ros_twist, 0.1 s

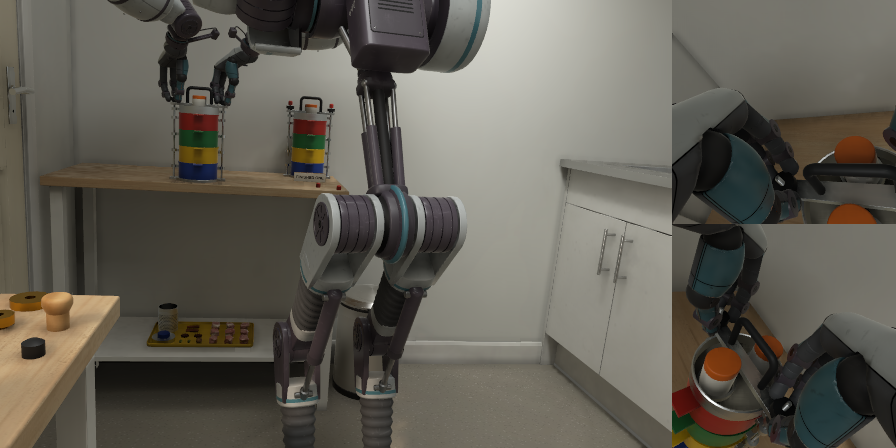R 684 226 1038, 0 10 -99, 89 46 5, 17, tips 21 39 153, 34 76 154, 8 77 154. L 700 373 1036, 8 -5 -100, -91 -42 -5, 15, tips 23 -41 152, 34 -76 154, 8 -76 153. Base. Camera -1094 407 1023, 93 -30 -20, -29 -95 7

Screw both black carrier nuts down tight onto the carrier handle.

right_twist: {linear: {x: -0.003, y: 0.003, z: 0.003}, angular: {x: 0.01, y: 0.02, z: -0.53}}
right_gripper: {position: 0.001}
right_thumb: {thumb_x: -0.006, thumb_y: -0.018, thumb_z: 0.011}
right_index: {index_x: -0.004, index_y: 0.021, index_z: 0.009}
right_middle: {middle_x: 0.005, middle_y: 0.010, middle_z: 0.003}
left_twist: {linear: {x: -0.004, y: 0.003, z: -0.009}, angular: {x: 0.02, y: 0.03, z: -1.22}}
left_gripper: {position: 0.000}
left_thumb: {thumb_x: -0.011, thumb_y: 0.025, thumb_z: 0.013}
left_index: {index_x: -0.001, index_y: -0.009, index_z: 0.000}
left_middle: {middle_x: 0.000, middle_y: 0.000, middle_z: 0.000}
cmd_vel: {linear: {x: 0.000, y: 0.000}, angular: {z: 0.00}}
